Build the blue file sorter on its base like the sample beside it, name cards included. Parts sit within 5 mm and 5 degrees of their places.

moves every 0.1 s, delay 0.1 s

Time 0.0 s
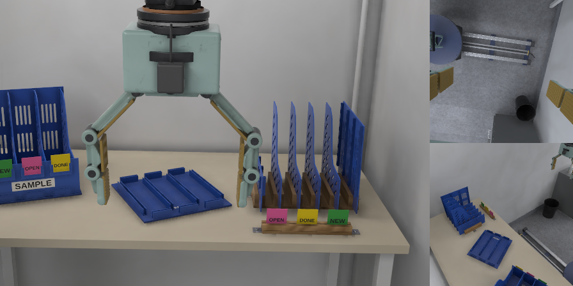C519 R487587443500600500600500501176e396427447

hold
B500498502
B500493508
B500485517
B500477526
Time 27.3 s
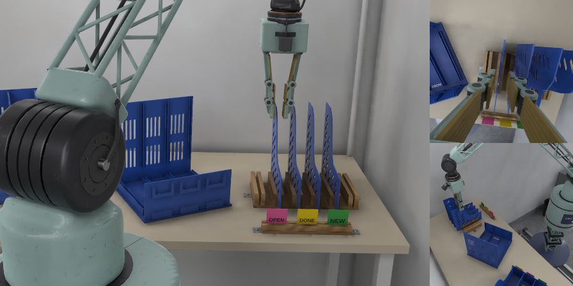C519 R546612652500600500600500502024e502468561

hold
R500500500500500500476
hold
hold
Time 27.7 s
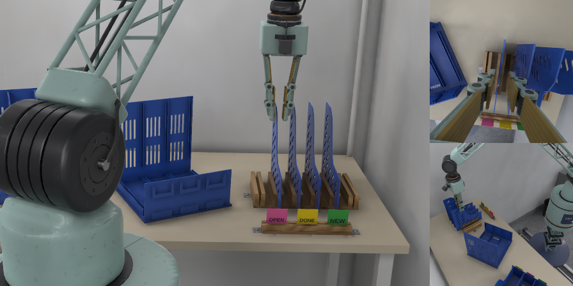C519 R546613652500600500600500502024e502468561

hold
hold
hold
R500498500
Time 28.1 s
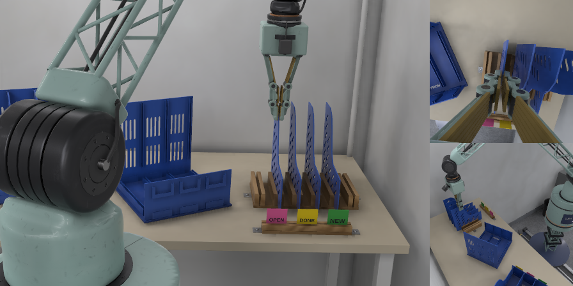C519 R546613652500600500600500502002e502468561

R500490500
R500479500
R499464499
R498453500
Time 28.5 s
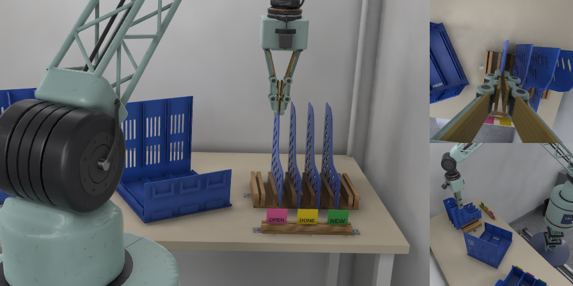C519 R546608652500600500600500502002e501466560

R490448498500499500500
R481450497500497500500
R468458495499495500500
R459465494499494500500
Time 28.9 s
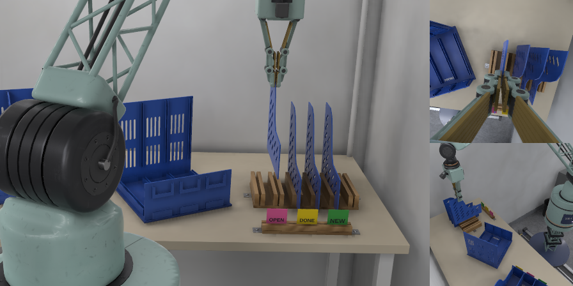C519 R541587651500600501600499504002e496457553

R454472493499493500500
R452473492499492501500
R452474492499492501500
R452475492499493502500
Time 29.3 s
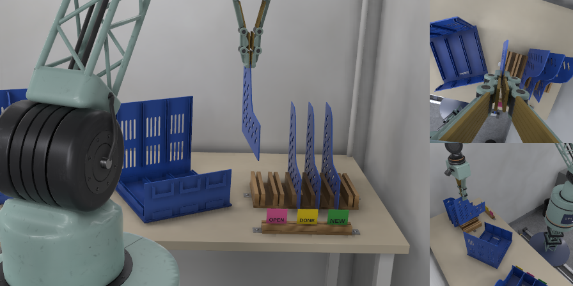C519 R522575649501600501599498515002e484447546

R451475492498493502500
R452473493499492501500
R452474493499492501500
R451474492499493501500
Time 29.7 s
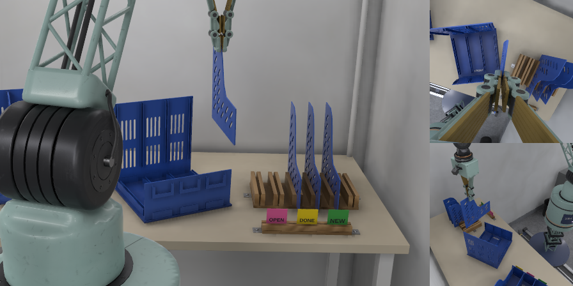C519 R502565646501600501597499525002e473440539

R452474493499493502500
R452475492499492502500
R452474492499492501500
R452474492499493501500
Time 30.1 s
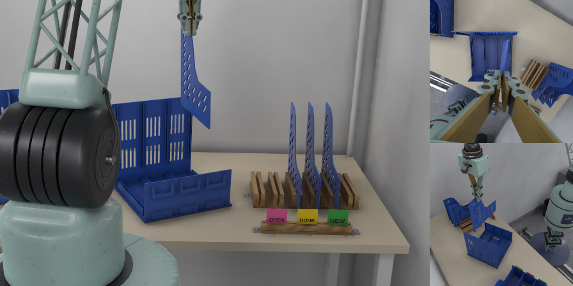C519 R483554643501600501594499535002e463434532

R454476493499493501500
R459480494499493502500
R469492495500495502500
R479505497500497502500
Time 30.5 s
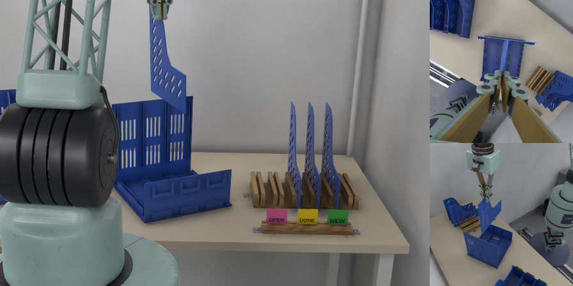C519 R464545640501600500590499544002e455430527

R490515499
R497516500499499501500
R500510500
hold
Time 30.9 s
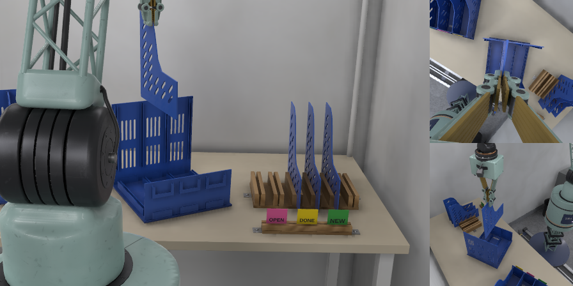C519 R461550639500600500589500546002e453430527

hold
hold
R501501501
R501503501
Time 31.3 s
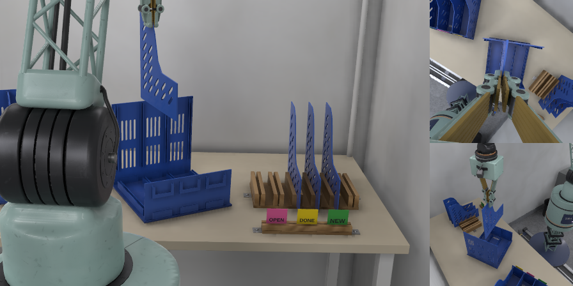C519 R461551639500600500589500546002e453430527

R501506501
R500509500
R500511499
R500514500
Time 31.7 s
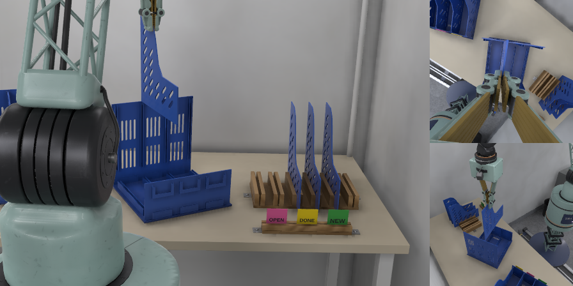C519 R461554640500600500589500546002e453431528

R500517501
R499520502
R498523502
R498524502
